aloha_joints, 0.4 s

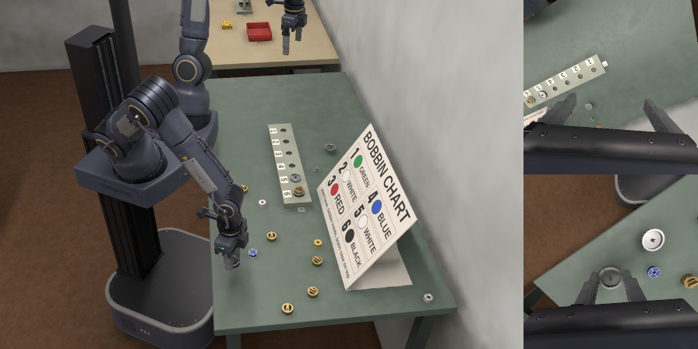R joints 9 42 -6 106 -31 30 11, 443 -283 64, 1 0 -100, -4 100 0, 39. L joints 10 -1 -25 95 -17 75 -32, 309 478 344, 0 0 -100, 0 100 0, 110. Torso joints 581. Base. Camera 889 -1094 1155, -31 70 -65, 91 41 0
[0.175, -0.019, -0.442, 1.656, -0.303, 1.307, -0.567, 1.00, 0.155, 0.733, -0.108, 1.855, -0.545, 0.532, 0.200, 0.36, 0.581, 0.000, 0.000, 0.000]

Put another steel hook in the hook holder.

[0.175, -0.018, -0.442, 1.655, -0.303, 1.307, -0.567, 1.00, -0.065, 0.738, -0.075, 1.901, -0.567, 0.579, 0.395, 0.27, 0.580, 0.000, 0.000, 0.000]
